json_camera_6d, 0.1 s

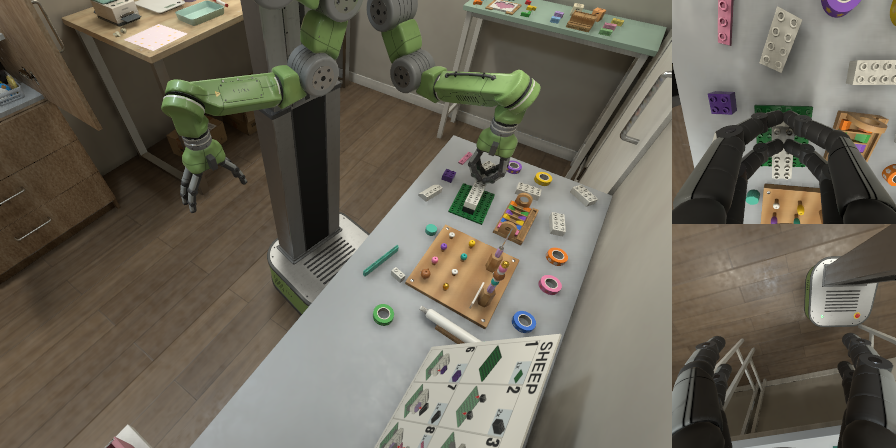R -309 -87 971, 0 65 76, 74 -52 43, 126, tips 18 -74 147, 18 74 147, -18 74 147, -18 -74 147. L 411 -136 1053, 1 65 76, 87 38 -33, 0, tips 19 6 146, 18 -8 146, -18 -7 145, -18 8 144. Base. Camera 786, 0 -65 -76
{"right": {"position": [-0.309, -0.087, 0.971], "rotation": [-0.674, -0.563, 0.478, 0.738, -0.516, 0.434], "gripper": 0.126, "thumb": [0.018, -0.074, 0.147], "index": [0.018, 0.074, 0.147], "middle": [-0.018, 0.074, 0.147], "ring": [-0.018, -0.074, 0.147]}, "left": {"position": [0.411, -0.136, 1.053], "rotation": [0.499, -0.661, 0.560, 0.867, 0.376, -0.327], "gripper": 0.000, "thumb": [0.019, 0.006, 0.146], "index": [0.018, -0.008, 0.146], "middle": [-0.018, -0.007, 0.145], "ring": [-0.018, 0.008, 0.144]}, "base": [0.000, 0.000, 0.000]}

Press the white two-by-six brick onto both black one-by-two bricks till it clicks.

{"right": {"position": [-0.309, -0.087, 0.971], "rotation": [-0.674, -0.563, 0.478, 0.738, -0.516, 0.434], "gripper": 0.126, "thumb": [0.018, -0.074, 0.147], "index": [0.018, 0.074, 0.147], "middle": [-0.018, 0.074, 0.147], "ring": [-0.018, -0.074, 0.147]}, "left": {"position": [0.394, -0.114, 1.032], "rotation": [0.500, -0.662, 0.558, 0.866, 0.379, -0.326], "gripper": 0.000, "thumb": [0.019, 0.003, 0.144], "index": [0.018, -0.004, 0.145], "middle": [-0.018, -0.004, 0.145], "ring": [-0.018, 0.004, 0.144]}, "base": [0.000, 0.000, 0.000]}
